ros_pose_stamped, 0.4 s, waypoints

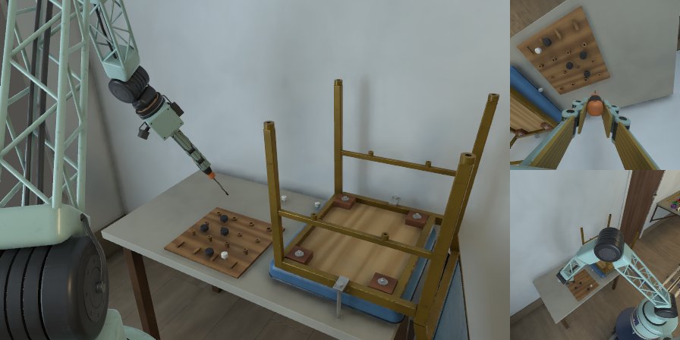R 789 -288 245, 15 -51 -85, 98 21 5, 32. Base. Camera -447 -189 803, 87 -20 -44, -25 -97 -6
pose: {position: {x: 0.7892, y: -0.2881, z: 0.2453}, orientation: {x: 0.611, y: 0.743, z: -0.154, w: 0.228}}
gripper: {position: 0.0320}
base: {forward: 0.0000, left: 0.0000, turn_left: 0.000}

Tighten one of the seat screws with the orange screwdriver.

pose: {position: {x: 0.7379, y: -0.4160, z: 0.2891}, orientation: {x: 0.645, y: 0.751, z: -0.074, w: 0.122}}
gripper: {position: 0.0000}
base: {forward: 0.0002, left: 0.0000, turn_left: 0.000}
